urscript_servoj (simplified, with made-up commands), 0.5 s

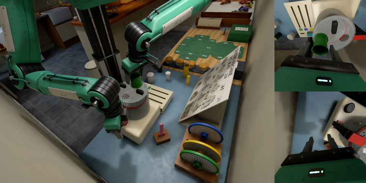R joints 13 26 -32 98 29 -94 -21, 490 -227 175, 0 0 -100, -80 60 0, 50. L joints 64 12 -102 100 79 -76 -85, 360 -53 266, -30 -3 -95, 9 -100 0, 70. Torso joints 944. Base. Camera 778 -278 628, -64 34 -69, 58 81 -13
right: servoj([0.2282, 0.4581, -0.5659, 1.7058, 0.5069, -1.6465, -0.3610])
right: rq_move(139)
left: servoj([1.1227, 0.2113, -1.7830, 1.7465, 1.3866, -1.3295, -1.4852])
left: rq_move(93)
set_torso([0.944])
set_base([0.000, 0.000, 0.0000])

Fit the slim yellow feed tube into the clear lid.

right: servoj([0.2281, 0.4578, -0.5664, 1.7068, 0.5062, -1.6473, -0.3601])
left: servoj([1.1894, 0.3041, -1.7451, 1.9075, 1.4140, -1.3871, -1.4283])
set_base([0.000, 0.000, 0.0001])
